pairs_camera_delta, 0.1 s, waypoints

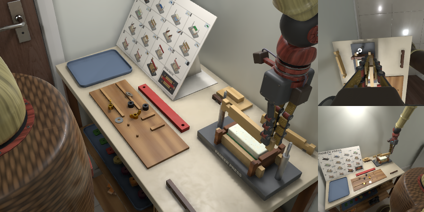R 252 67 771, 0 76 65, -85 33 -40, 11. Camera 732, 0 -75 -66

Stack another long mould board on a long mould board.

position x=+36 y=-30 z=+15 rotation rx=+0.4 ry=+2.8 rz=+2.3 grip=-4
